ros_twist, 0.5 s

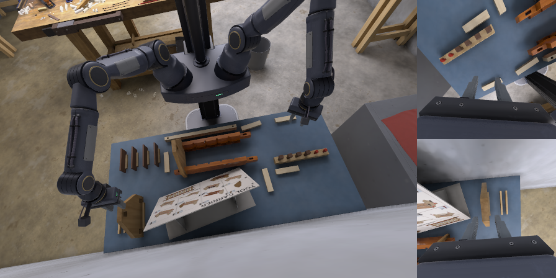R 654 -413 222, 20 0 -98, 0 -100 0, 38. L 422 359 191, 0 0 -100, -58 -82 0, 38. Base. Camera 786 -4 947, -43 -3 -90, 15 98 -10

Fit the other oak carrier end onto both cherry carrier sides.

right_twist: {linear: {x: 0.023, y: 0.002, z: -0.114}, angular: {x: 0.01, y: -0.02, z: 0.00}}
right_gripper: {position: 0.038}
left_twist: {linear: {x: 0.000, y: 0.000, z: 0.000}, angular: {x: 0.00, y: 0.00, z: 0.00}}
left_gripper: {position: 0.038}
cmd_vel: {linear: {x: 0.000, y: 0.000}, angular: {z: 0.000}}
